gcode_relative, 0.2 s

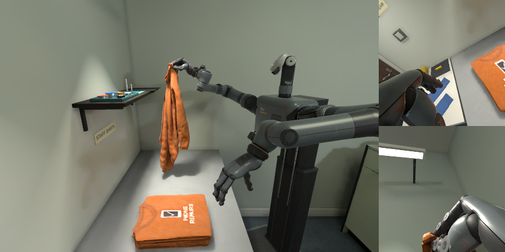R 596 -351 765, 99 7 -9, 11 -64 76, 2, tips 18 30 124, 24 48 124, 6 49 125, -13 48 121. L 544 359 352, -1 0 -100, -100 0 1, 96, tips 17 13 122, 29 -106 123, 6 -107 125, -18 -107 121. Base. Camera 808 785 722, -26 -92 -29, -96 27 -2

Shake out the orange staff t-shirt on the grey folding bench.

T1 G91 G1 X-3.6 Y3.2 Z37.8 A-2.1 B-3.8 C1.3 S0.0
